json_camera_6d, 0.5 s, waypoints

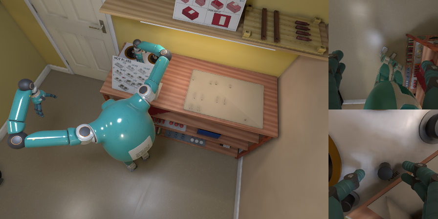R -224 -424 1743, -3 45 89, 54 76 -37, 62, tips 0 -40 145, 12 39 147, -12 39 147. L -767 -25 1254, -3 46 89, 37 -82 44, 126, tips 0 75 145, 12 -74 147, -12 -74 147. Base. Camera 2313, 3 -46 -89
{"right": {"position": [-0.224, -0.424, 1.743], "rotation": [0.840, -0.471, 0.269, 0.542, 0.756, -0.367], "gripper": 0.062, "thumb": [0.000, -0.040, 0.145], "index": [0.012, 0.039, 0.147], "middle": [-0.012, 0.039, 0.147]}, "left": {"position": [-0.767, -0.025, 1.254], "rotation": [-0.930, -0.337, 0.144, 0.365, -0.820, 0.442], "gripper": 0.126, "thumb": [0.000, 0.075, 0.145], "index": [0.012, -0.074, 0.147], "middle": [-0.012, -0.074, 0.147]}, "base": [0.000, 0.000, 0.000]}

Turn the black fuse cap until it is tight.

{"right": {"position": [-0.223, -0.438, 1.694], "rotation": [0.840, -0.471, 0.269, 0.542, 0.756, -0.367], "gripper": 0.069, "thumb": [0.000, -0.044, 0.145], "index": [0.012, 0.043, 0.146], "middle": [-0.012, 0.043, 0.147]}, "left": {"position": [-0.767, -0.025, 1.254], "rotation": [-0.927, -0.347, 0.146, 0.374, -0.818, 0.437], "gripper": 0.126, "thumb": [0.000, 0.075, 0.145], "index": [0.012, -0.074, 0.147], "middle": [-0.012, -0.074, 0.147]}, "base": [0.000, 0.000, 0.000]}
